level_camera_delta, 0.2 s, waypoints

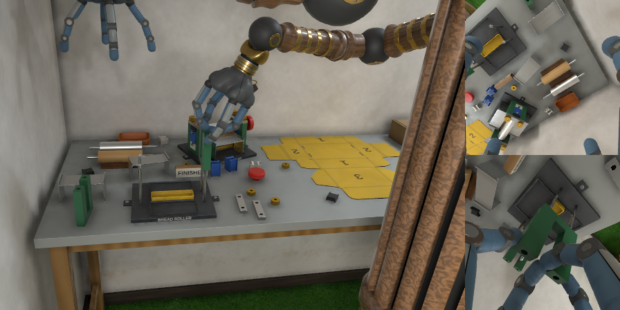R -44 381 984, -47 88 -9, 20 1 -98, 81, tips 0 -49 178, 8 0 166, 1 51 178, -6 0 165. L -312 197 1078, 0 100 0, -93 0 -36, 195, tips 0 110 179, 110 0 179, 0 -110 179, -110 0 179. Base. Camera 594, 3 41 91, 100 -6 0

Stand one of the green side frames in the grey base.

R499530501500500500485t500531487i492500495m499456480r508500495 L500500500500500500500 B500500500
